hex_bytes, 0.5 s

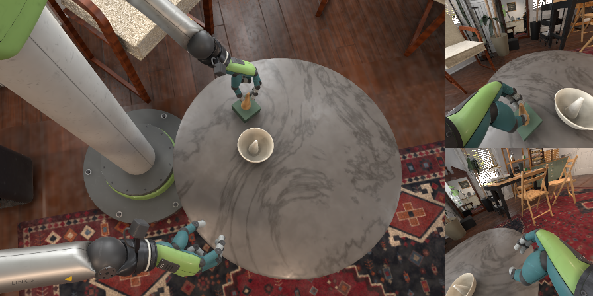R -26 697 13, 52 65 56, 73 0 -68, 38, tips 15 20 124, 24 73 125, 6 73 125, -10 40 66, -21 39 60. L 78 839 422, 16 88 -44, -94 0 -33, 16, tips 15 -31 124, 24 -62 126, 6 -62 125, -10 -43 57, -22 -41 52. Camera 930, 0 96 29, 100 0 0

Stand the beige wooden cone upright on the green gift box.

8008008008008008009B0800800800800800800800800800800800800800800800800800800800800800B447FF8398008007DE8008007D380080381985C803814843
